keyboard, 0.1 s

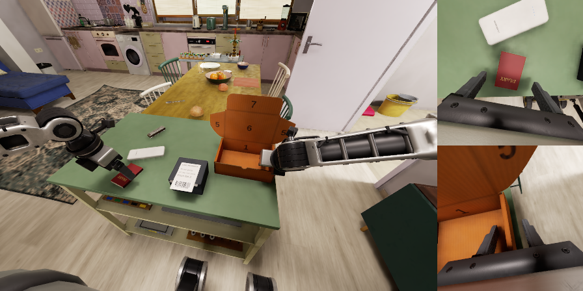R 193 409 346, 12 80 58, 98 0 -20, 50. L -328 387 295, 7 99 16, 91 0 -41, 97. Base. Camera 437, 0 68 73, 100 0 0

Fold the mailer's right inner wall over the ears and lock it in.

R> d4 r16 s6 k2 L> f8 w2
